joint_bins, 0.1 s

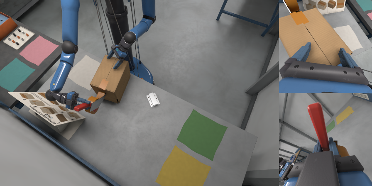R joints 23 36 48 -98 90 123, 677 -228 272, 37 92 -14, 69 -37 -62, 26. L joints -33 -14 128 26 -76 146, 352 -70 222, 26 -67 -69, -93 -37 0, 94. Torso joints 798. Base. Camera 1106 80 1239, -43 1 -90, 13 99 -5

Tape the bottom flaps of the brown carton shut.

128 126 131 128 128 129 1 128 128 128 128 128 128 254 128 128 128 128
